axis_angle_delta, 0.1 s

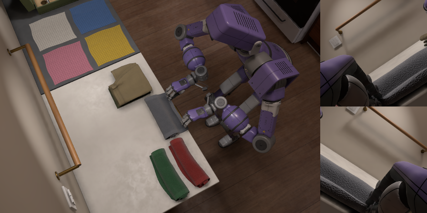R 454 -84 832, 61 1 -79, 79 -3 61, 0, tips 15 37 125, 21 53 126, 4 51 127, -13 49 122. L 460 76 831, 61 -5 -79, -79 3 -61, 0, tips 15 -38 124, 22 -52 126, 4 -49 126, -12 -47 122. Base. Camera 879 619 2415, -20 -39 -90, -89 46 0

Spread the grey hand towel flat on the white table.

right position: 0.0 0.0 0.0; rotation: 0.51 0.83 -0.21 0.1; thumb: 0.6 4.3 -2.4; index: -0.2 -2.6 -1.3; middle: 0.1 -1.6 -1.0; ring: 0.0 0.0 -0.1
left position: 0.0 0.0 0.0; rotation: -0.80 -0.60 0.02 0.3; thumb: 0.6 -3.9 -2.2; index: -0.4 2.8 -1.4; middle: 0.1 1.4 -0.8; ring: 0.0 0.0 0.0
